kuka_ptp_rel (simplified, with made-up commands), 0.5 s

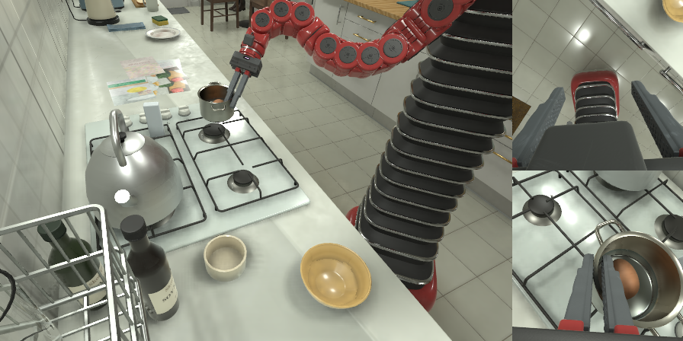R joints 109 11 -23 22 8 -39 98, 354 -677 128, 72 -12 -69, -2 -99 15, 9. L joints 24 37 -31 5 22 -40 47, 590 -71 299, 0 0 -100, 0 -100 0, 80. Torso joints 801. Camera 1034 -361 539, -71 -24 -66, -35 94 4

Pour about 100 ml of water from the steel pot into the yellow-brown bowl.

R: PTP_REL {A1 -0.62, A2 -0.09, A3 -0.01, A4 0.37, A5 -0.40, A6 -0.21, A7 0.14}
R: GRIP(0.0)
